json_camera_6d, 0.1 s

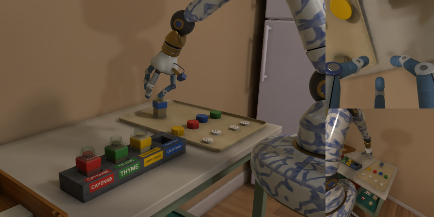R -34 -57 1169, -38 80 47, -92 -27 -28, 43, tips 0 -30 147, 26 15 147, -25 15 146. Base. Camera 444, 0 -96 -29
{"arm": {"position": [-0.034, -0.057, 1.169], "rotation": [0.100, 0.541, -0.835, -0.921, -0.267, -0.283], "gripper": 0.043, "thumb": [0.000, -0.030, 0.147], "index": [0.026, 0.015, 0.147], "middle": [-0.025, 0.015, 0.146]}, "base": [0.000, 0.000, 0.000]}

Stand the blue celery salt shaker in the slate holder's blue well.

{"arm": {"position": [-0.029, -0.072, 1.222], "rotation": [0.048, 0.549, -0.835, -0.936, -0.266, -0.228], "gripper": 0.044, "thumb": [0.000, -0.030, 0.147], "index": [0.026, 0.015, 0.147], "middle": [-0.025, 0.015, 0.146]}, "base": [0.000, 0.000, 0.000]}
